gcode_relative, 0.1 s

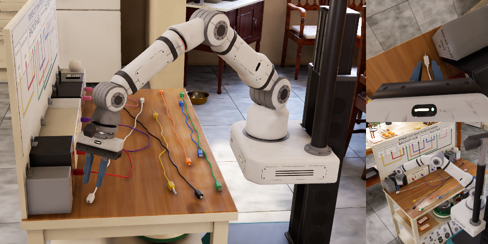R 640 436 817, 21 21 -96, 94 -31 14, 25. Base. Camera 555 1654 1471, -11 -92 -37, -99 11 3

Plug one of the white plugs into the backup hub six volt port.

G91 G1 X0.9 Y0.6 Z-7.1 A0.0 B0.0 C1.0 S24.9
